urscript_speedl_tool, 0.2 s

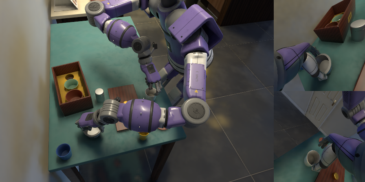R 109 727 623, -1 100 0, 52 0 -85, 75, tips 15 2 125, 24 92 126, 6 91 125, -10 41 66. L -165 772 409, 0 100 0, 97 0 -23, 76, tips 15 -2 125, 23 -94 126, 6 -93 125, -10 -40 61. Base. Camera 820, 3 77 63, 100 -4 0

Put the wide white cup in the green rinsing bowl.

speedl(in_tool([0.000, 0.000, 0.000, 0.00, 0.00, 0.00]), a=5) # right
rq_move(56) # right
set_thumb([0.000, 0.000, 0.000]) # right
set_index([0.000, 0.000, 0.000]) # right
set_middle([0.000, 0.000, 0.000]) # right
set_ring([0.000, 0.000, 0.000]) # right
speedl(in_tool([0.000, 0.000, -0.010, 0.00, 0.00, 0.00]), a=5) # left
rq_move(91) # left
set_thumb([0.000, 0.000, 0.000]) # left
set_index([0.000, 0.000, 0.000]) # left
set_middle([0.000, 0.000, 0.000]) # left
set_ring([0.000, 0.000, -0.010]) # left
set_base([0.000, 0.000, 0.00])
